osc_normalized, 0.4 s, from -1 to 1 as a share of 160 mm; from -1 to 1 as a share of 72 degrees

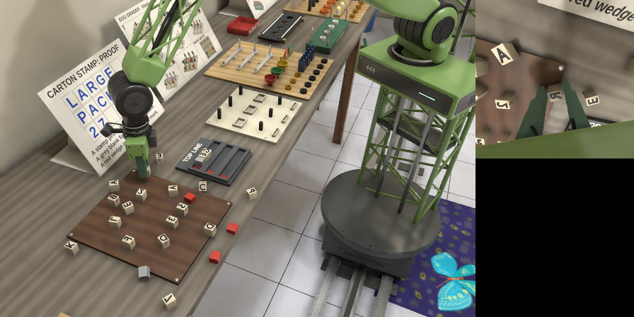R 940 -170 838, 0 0 -100, -53 -85 0, 30. Base. Camera 1262 670 1611, -46 -61 -64, -80 60 0

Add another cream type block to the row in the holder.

[0.000, 0.000, 0.000, 0.000, 0.000, 0.000, 0.79, 0.000, 0.000, 0.000]
